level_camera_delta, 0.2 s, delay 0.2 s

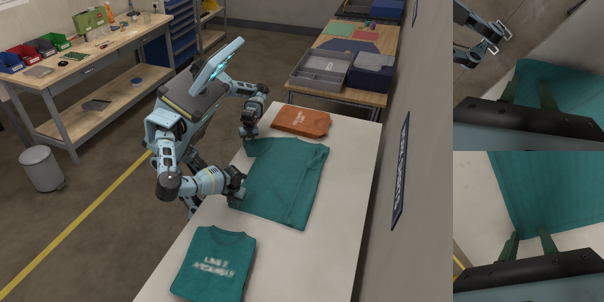R -4 1197 1018, 1 100 0, 91 -1 -42, 40. L 93 1198 1500, 0 100 0, 99 0 17, 39. Base. Camera 2013, -2 64 77, 100 3 0

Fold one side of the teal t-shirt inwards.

R500504500 L500502500 B500500500
